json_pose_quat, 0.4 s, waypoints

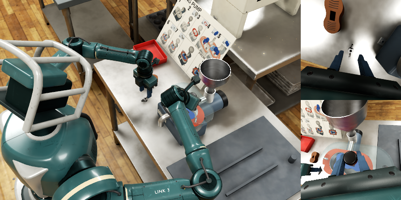R 564 -4 223, 67 24 -70, 34 -94 0, 33. L 495 232 60, 0 -1 -100, 15 -99 1, 42. Base. Camera 23 -556 1172, 33 52 -79, 85 -53 0
{"right": {"position": [0.564, -0.004, 0.223], "rotation": [0.066, -0.910, -0.157, -0.379], "gripper": 0.033}, "left": {"position": [0.495, 0.232, 0.060], "rotation": [0.006, 0.997, 0.076, 0.001], "gripper": 0.042}, "base": [0.000, 0.000, 0.000]}

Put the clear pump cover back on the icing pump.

{"right": {"position": [0.560, 0.034, 0.205], "rotation": [0.071, -0.909, -0.159, -0.380], "gripper": 0.001}, "left": {"position": [0.495, 0.231, 0.061]}, "base": [0.000, 0.001, 0.000]}
